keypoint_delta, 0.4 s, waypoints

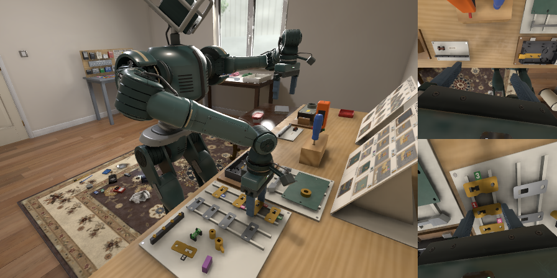R 122 435 481, 0 100 0, -61 0 -80, 61. L 307 209 883, -1 100 1, -77 0 -64, 110. Base. Camera 454, -1 42 91, 100 3 0

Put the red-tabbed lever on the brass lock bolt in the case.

R500495500494500492506500509 B500500500
